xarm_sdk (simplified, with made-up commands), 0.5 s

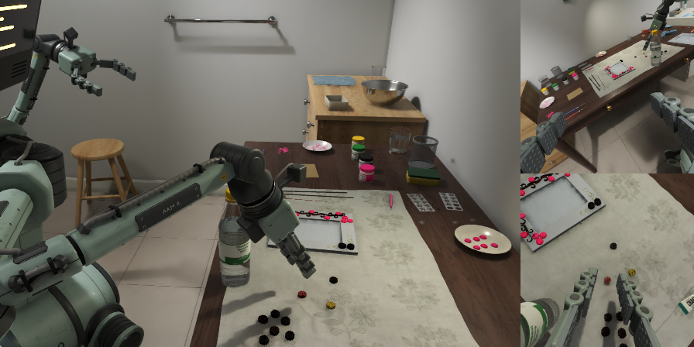R 297 -602 79, 45 -18 -87, -40 -92 -2, 31. L 448 32 268, 19 -91 -36, -98 -16 -11, 116. Camera -218 -876 517, 74 51 -43, 57 -82 1
right.set_servo_cartesian([297.4, -601.8, 78.6, -178.7, -29.0, -24.1])
right.set_gripper_position(227)
left.set_servo_cartesian([448.4, 31.8, 267.9, -163.9, -67.7, -95.4])
left.set_gripper_position(850)

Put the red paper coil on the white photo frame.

right.set_servo_cartesian([298.4, -603.4, 46.2, -179.9, -24.0, -21.0])
left.set_servo_cartesian([448.5, 31.7, 267.9, -164.0, -67.7, -95.3])
